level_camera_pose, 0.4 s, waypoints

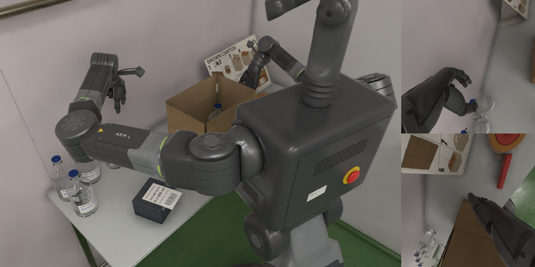R 115 724 1163, -86 29 -43, 26 96 13, 28, tips 55 104 74, 26 140 101, 4 154 102, -18 145 97, -40 123 85. L -302 666 966, -9 99 -11, 6 -10 -99, 47, tips 15 -16 124, 24 -78 125, 7 -77 125, -10 -40 66, -22 -39 59. Base. Camera 1705, -1 64 77, 100 2 0
R529681541414529457526596513028t500500500i500500500m500500500r500500500l500500500 L425666491491599489506490401047t500500500i500500500m500500500r500500500l500500500 B500500500

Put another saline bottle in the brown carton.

Ri500503496 L410682489486599489503490401047t500501500
